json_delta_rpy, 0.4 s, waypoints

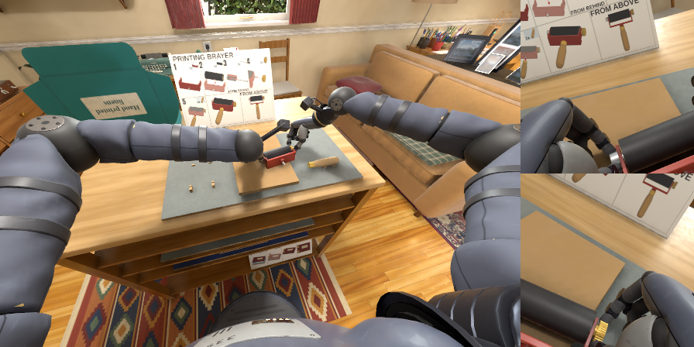R 591 -200 52, -23 29 -93, 95 27 -16, 8, tips 16 31 124, 17 63 125, 6 44 64, -10 40 57, -21 40 52. L 554 -73 53, 18 -34 -93, -95 -30 -7, 1, tips 15 -35 124, 16 -59 125, 6 -44 67, -10 -40 59, -21 -40 53. Head -8 49. Camera 116 -12 466, 66 -9 -75, -14 -99 0

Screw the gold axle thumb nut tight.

{"right": {"position": {"x": 0.1, "y": 0.7, "z": 0.3}, "rotation": {"roll": -3.2, "pitch": 10.5, "yaw": -0.4}, "grip": 0.00, "thumb": {"thumb_x": 2.6, "thumb_y": 30.4, "thumb_z": -13.3}, "index": {"index_x": 3.6, "index_y": -28.6, "index_z": -13.4}, "middle": {"middle_x": 0.0, "middle_y": 1.0, "middle_z": -1.5}, "ring": {"ring_x": -0.1, "ring_y": 0.1, "ring_z": 0.0}, "little": {"little_x": 0.4, "little_y": -0.1, "little_z": 0.0}}, "left": {"position": {"x": 0.1, "y": 0.4, "z": 0.4}, "rotation": {"roll": -0.1, "pitch": -0.5, "yaw": 0.5}, "grip": 0.00, "thumb": {"thumb_x": 3.7, "thumb_y": -29.7, "thumb_z": -14.1}, "index": {"index_x": 6.8, "index_y": 32.4, "index_z": -16.7}, "middle": {"middle_x": 0.0, "middle_y": -0.6, "middle_z": -3.7}, "ring": {"ring_x": 0.0, "ring_y": -1.2, "ring_z": -2.2}, "little": {"little_x": 0.1, "little_y": -0.8, "little_z": -1.1}}}
